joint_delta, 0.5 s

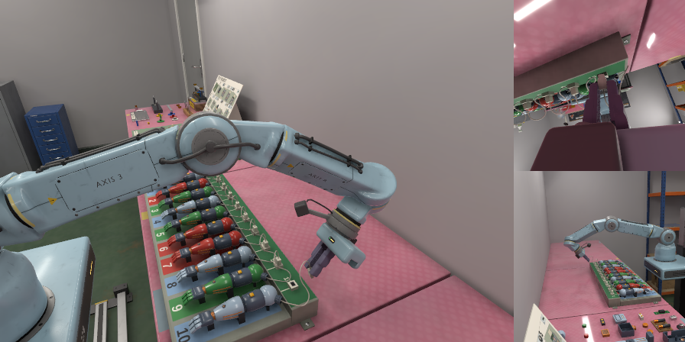R joints 5 70 -13 50 -42 126 -50, 620 -117 55, -65 -3 -76, -9 -99 11, 11. Torso joints 513. Base. Camera 352 -501 492, 34 84 -44, 92 -39 -3

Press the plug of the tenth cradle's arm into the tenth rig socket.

R504530506468377654298489 B500500500
